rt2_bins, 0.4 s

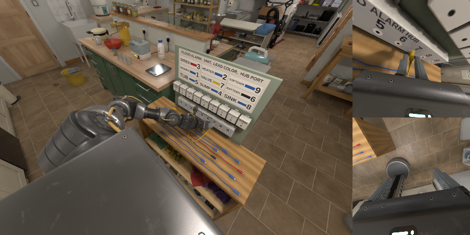R 392 -383 442, 0 0 -100, 0 -100 0, 110. L 615 316 99, 79 -26 -56, 7 -86 50, 19. Base. Head 48 47. Camera 104 59 745, 46 51 -73, 74 -67 0

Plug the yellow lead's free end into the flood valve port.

0 128 128 128 128 128 128 0 93 158 150 159 130 162 211 128 128 128 128 128
